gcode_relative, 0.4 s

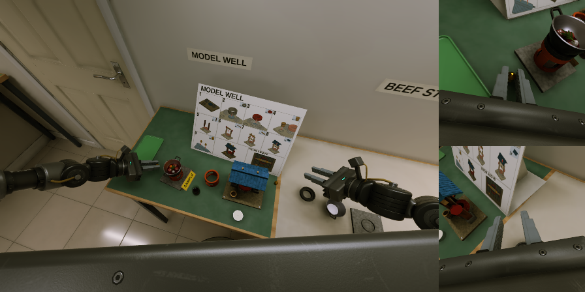R 373 -343 140, 67 43 -60, 54 -84 0, 31. L 493 255 29, 34 -75 -56, -91 -41 0, 14. Base. Camera 122 -3 709, 56 -3 -83, -5 -100 0

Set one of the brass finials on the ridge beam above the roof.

T2 G91 G1 X18.4 Y-24.4 Z66.5 A0.0 B-0.1 C-3.6 S0.6
